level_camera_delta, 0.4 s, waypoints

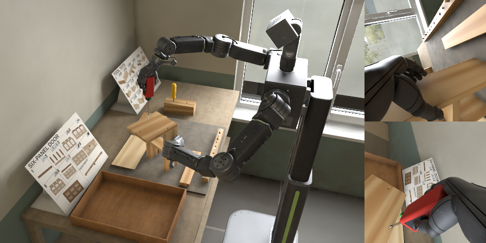R -141 862 1469, -3 100 1, -83 -2 -56, 35, tips 12 16 104, 19 64 105, 3 65 105, -11 65 102, -24 65 92. L -36 1134 1370, -49 57 66, -83 -6 -56, 66, tips 13 0 104, 17 -78 105, 3 -78 105, -10 -79 102, -23 -79 90. Base. Camera 2134, 1 58 81, 100 -2 0

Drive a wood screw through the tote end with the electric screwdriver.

R501512500500501498485t507547474i499477493m500482494r502491499l500500500 L500500500500500500499t500500500i500500500m500500500r500501500l500501500 B501500500
